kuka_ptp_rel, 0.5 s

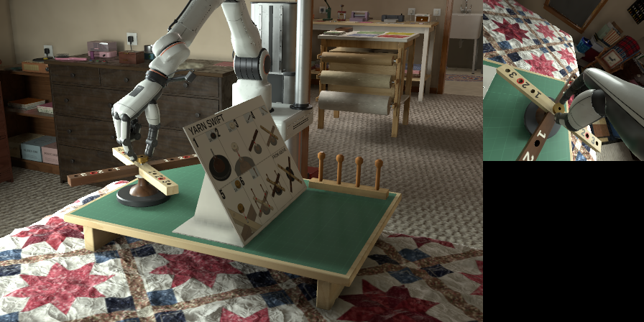R joints -3 32 87 -40 38 40, 778 -3 905, -4 1 -100, 90 -43 -4, 13, tips 21 42 177, 24 90 178, 9 63 99, -14 59 88, -31 57 80. Torso joints 470. Base. Camera 1986 887 1348, -86 -42 -30, -43 90 0

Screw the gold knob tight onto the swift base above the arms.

GRIP(17.8)
SET_thumb({thumb_x -16.6, thumb_y -15.7, thumb_z 2.7})
SET_index({index_x 10.9, index_y 14.3, index_z 3.2})
